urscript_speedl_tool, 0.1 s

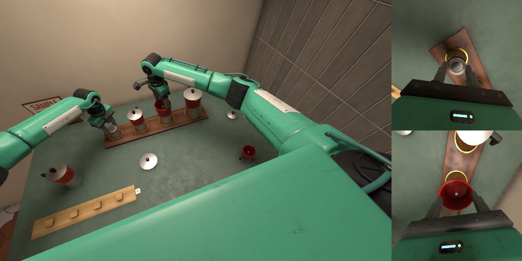R -173 554 562, 0 100 0, -71 0 70, 72. L -441 637 457, 0 100 0, 34 -1 94, 45. Base. Camera 718, 0 82 57, 100 0 0

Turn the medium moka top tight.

speedl(in_tool([0.000, 0.000, 0.000, 0.00, 0.00, 0.00]), a=5) # right
rq_move(88) # right
speedl(in_tool([0.002, 0.001, 0.025, 0.00, 0.00, 0.00]), a=5) # left
rq_move(171) # left
set_base([0.000, 0.000, 0.00])
